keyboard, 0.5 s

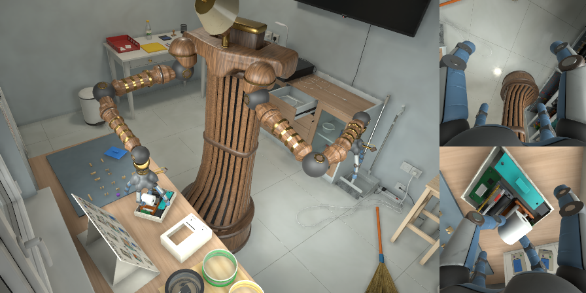R -301 1189 1066, 2 100 -2, -28 -1 -96, 49, tips 0 -34 179, 116 0 177, 0 34 179, -116 0 177. L 750 1069 1275, 0 100 0, 23 0 -97, 195, tips 0 110 179, 110 0 179, 0 -110 179, -110 0 179. Base. Camera 1279, 4 62 79, 100 -6 0

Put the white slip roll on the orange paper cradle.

R> d3 f8 s2 x15
